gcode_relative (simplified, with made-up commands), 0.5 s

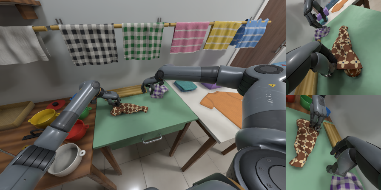R 648 -221 883, 3 5 -100, 70 72 6, 34, tips 17 21 123, 26 72 124, 6 72 124, -13 40 67. L 651 17 817, 2 -9 -100, -16 98 -9, 0, tips 18 -44 122, 24 -57 125, 6 -55 123, -14 -43 57. Base. Head -17 40. Camera 131 -25 1319, 73 -23 -64, -30 -95 0

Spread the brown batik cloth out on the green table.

T1 G91 G1 X0.0 Y0.0 Z0.0 A0.0 B0.0 C0.0 S34.0
T2 G91 G1 X-1.4 Y3.1 Z9.1
